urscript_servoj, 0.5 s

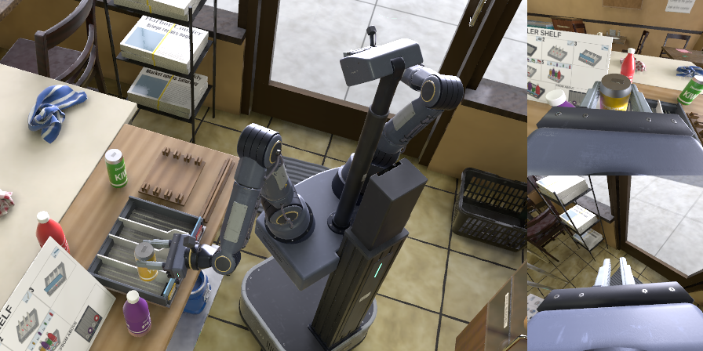R joints 37 -22 16 127 14 14 148, 415 -351 1079, 81 -13 -57, -16 -99 0, 16. L joints 74 -2 -43 125 106 74 39, 93 632 1043, 66 73 -18, 74 -67 -1, 52. Torso joints 455. Base. Camera -653 895 2383, 47 -40 -79, -57 -82 8
servoj([0.6375, -0.3815, 0.2710, 2.2093, 0.2444, 0.2530, 2.5900]) # right
rq_move(217) # right
servoj([1.2853, -0.0289, -0.7441, 2.1804, 1.8433, 1.2896, 0.6825]) # left
rq_move(135) # left
set_torso([0.455])
set_base([0.000, 0.000, 0.0000])

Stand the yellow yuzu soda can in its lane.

servoj([1.3108, 0.0118, -0.7748, 2.1955, 1.8422, 1.3669, 0.6661]) # left
rq_move(158) # left
set_base([0.000, 0.000, -0.0004])
